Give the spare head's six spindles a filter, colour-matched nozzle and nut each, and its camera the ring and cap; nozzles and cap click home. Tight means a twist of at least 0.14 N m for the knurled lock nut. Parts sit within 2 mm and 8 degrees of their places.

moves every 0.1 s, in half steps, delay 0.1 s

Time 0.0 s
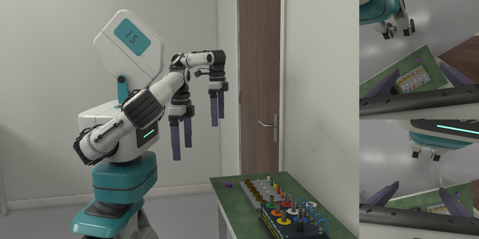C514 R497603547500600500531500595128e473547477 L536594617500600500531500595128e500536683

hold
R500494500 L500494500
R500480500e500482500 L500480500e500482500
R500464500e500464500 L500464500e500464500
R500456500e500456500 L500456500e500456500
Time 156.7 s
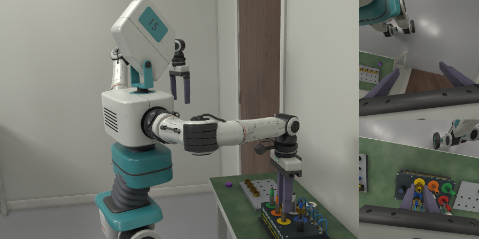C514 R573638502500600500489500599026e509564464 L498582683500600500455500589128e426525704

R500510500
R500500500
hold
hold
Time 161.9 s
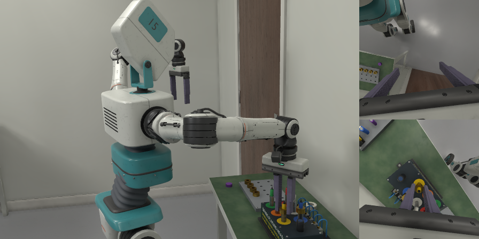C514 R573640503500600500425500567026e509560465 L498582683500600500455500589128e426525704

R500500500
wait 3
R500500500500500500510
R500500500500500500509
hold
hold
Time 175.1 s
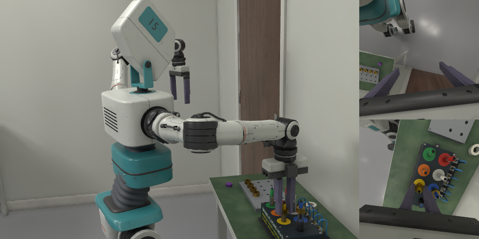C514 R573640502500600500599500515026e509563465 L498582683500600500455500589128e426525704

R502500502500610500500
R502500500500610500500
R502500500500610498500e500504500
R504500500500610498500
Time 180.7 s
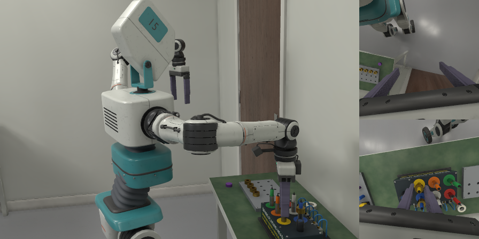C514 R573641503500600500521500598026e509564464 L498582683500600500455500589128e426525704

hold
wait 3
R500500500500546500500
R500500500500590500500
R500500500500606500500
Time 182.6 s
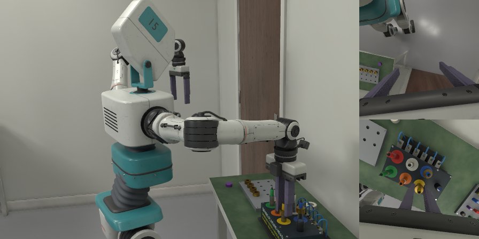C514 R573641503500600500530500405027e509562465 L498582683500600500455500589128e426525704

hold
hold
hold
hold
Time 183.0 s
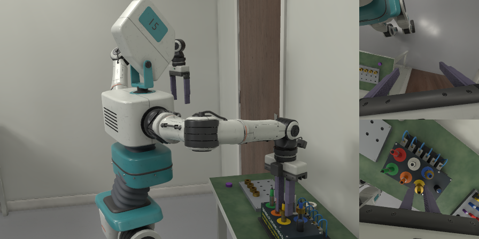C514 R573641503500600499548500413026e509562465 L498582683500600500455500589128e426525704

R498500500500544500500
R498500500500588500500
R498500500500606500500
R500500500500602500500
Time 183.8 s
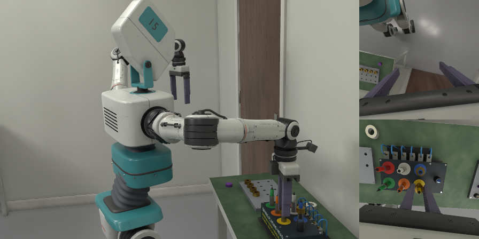C514 R573641503499600500501500400026e509561465 L498582683500600500455500589128e426525704

hold
R500500500500544500500
R500500500500590500500
R500500500498610500500
R500500500498604500500
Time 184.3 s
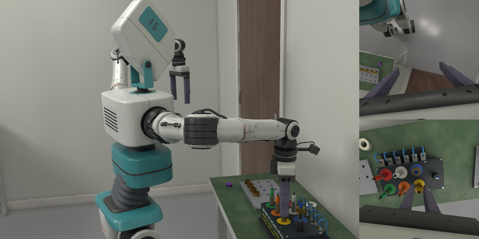C514 R573641503499600500470500405026e509561465 L498582683500600500455500589128e426525704

R500500500498566500500
R500500500500526500500
R500500500500506500500
hold
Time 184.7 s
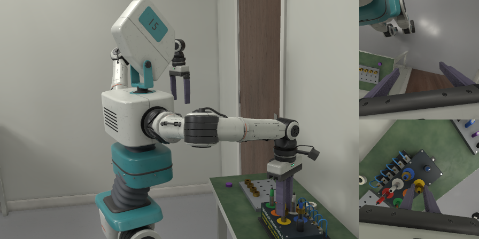C514 R573641503499600500428499431026e509560465 L498582683500600500455500589128e426525704

hold
R500500500500502500511
hold
hold
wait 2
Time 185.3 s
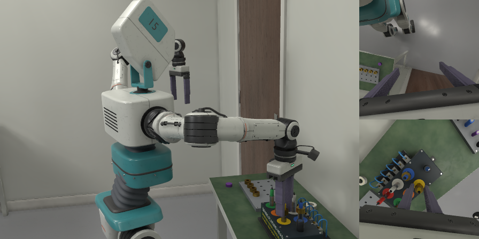C514 R573641503499600500427499431037e509560465 L498582683500600500455500589128e426525704

hold
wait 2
R500484500e498506498
R500468500
R500452500
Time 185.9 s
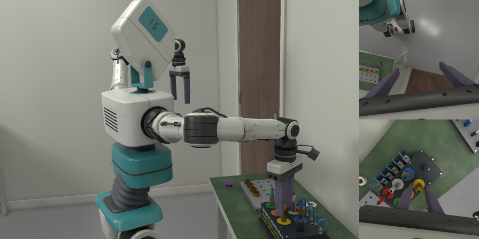C514 R573640503499600500427499431037e509560465 L498582683500600500455500589128e426525704

R500446502500496500500
R500454514500484500500
R498470530500470500500
R496484548500462500500
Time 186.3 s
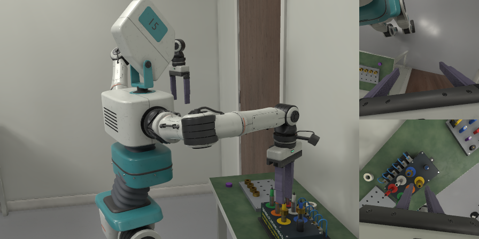C514 R573629504500600500431500428037e509560465 L498582683500600500455500589128e426525704

R494494562500462500500
R494500570500462500500
R496502572500462500500
R496504572500462500500
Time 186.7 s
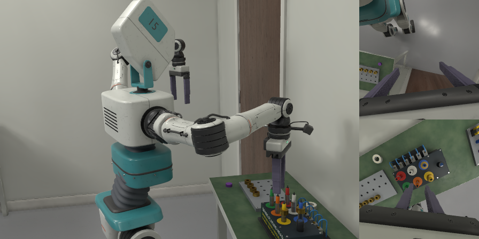C514 R572627516500600500454500411037e516567467 L498582683500600500455500589128e426525704

R494504572500462500500
R494508572500462500500
R494512570502462500500
R496518568502462502500
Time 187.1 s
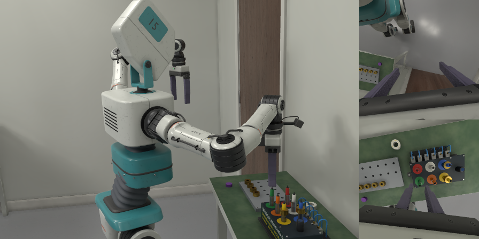C514 R570628532500600499482499402037e528581474 L498582683500600500455500589128e426525704

R494524568500464502500e544534542
R494530566500464500500e538520540
R496534564500462500500e532516534
R496536562502462500500e530518538
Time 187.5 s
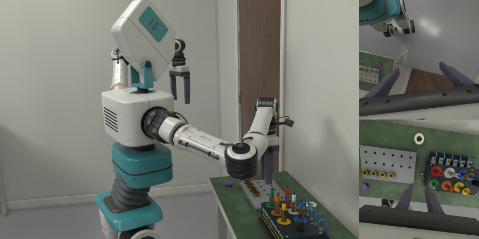C514 R569633547500600499510499400037e538589483 L498582683500600500455500589128e426525704

R496538560502462500500e528522540
R494538560502462500500e526516540
R494538562500462500500e528514544
R496538560500462500500
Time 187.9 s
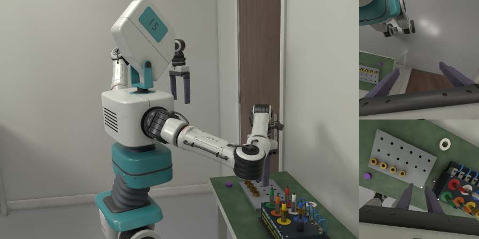C514 R568641560499600500538500408037e545593492 L498582683500600500455500589128e426525704

R496536556502464500500
R496532548502464500500
R496530540502462498500
R498526532502462498500
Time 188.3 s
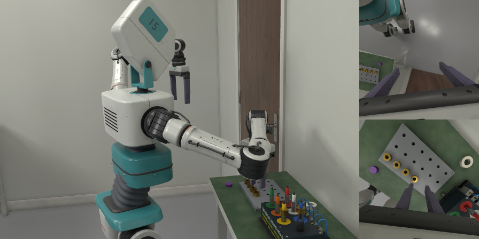C514 R567649572499600499563500422037e549597502 L498582683500600500455500589128e426525704

R498522522500462500500
R500516512500462500500
R500512506500466500500
R500506502500480500500
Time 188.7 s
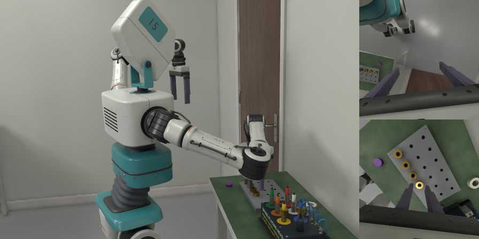C514 R567654577500600499583500443037e551600506 L498582683500600500455500589128e426525704

hold
R500500500502498500500
hold
hold
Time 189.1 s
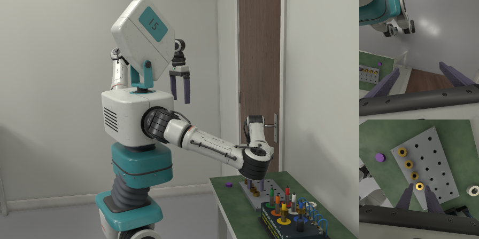C514 R567655578500600500588500452037e551600506 L498582683500600500455500589128e426525704

R502508498
R504516498
R502522498
R500522500
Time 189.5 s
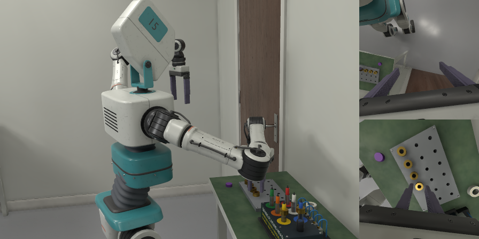C514 R567657577500600500588500452037e550600505 L498582683500600500455500589128e426525704

R500516500
R500510500
hold
hold
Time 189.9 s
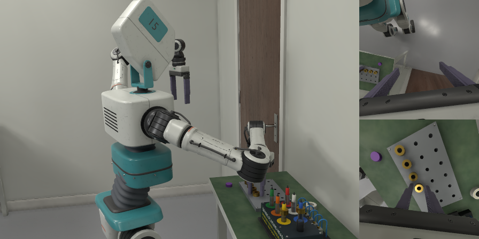C514 R567660577500600500588500452037e550601505 L498582683500600500455500589128e426525704

R500500502500500500483
hold
hold
hold
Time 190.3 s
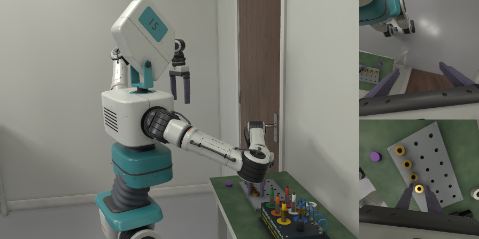C514 R567660578500600500588500452037e550602505 L498582683500600500455500589128e426525704

hold
hold
hold
R500500500500500500493
R500500500500500500504
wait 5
R500484500
R502466496500498500500
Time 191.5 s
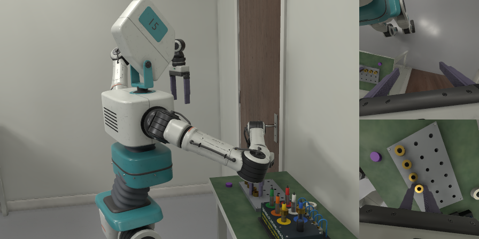C514 R567660578500600500588500452026e550602505 L498582683500600500455500589128e426525704

R506454480500484500500
R510448462500470500500
R518444440500462500500
R522444422498462500500
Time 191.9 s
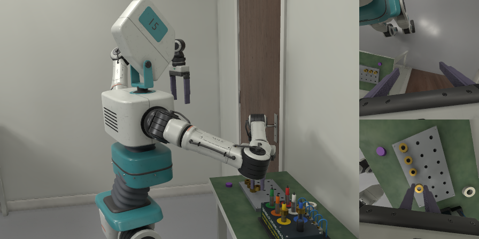C514 R569651574500600500593500462026e550597502 L498582683500600500455500589128e426525704

R524446414498462500500
R526448414500462502500
R526446414500462502500
R524448414498460500500
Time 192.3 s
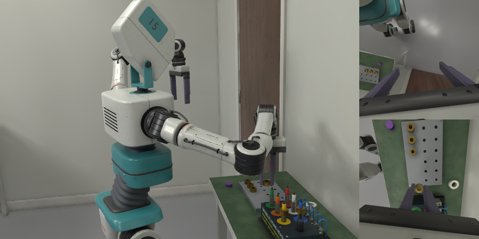C514 R574639556500600500600500490026e543589489 L498582683500600500455500589128e426525704

R524450412498460500500
R526454412500462500500
R529470410500462500500
R527484410498460500500
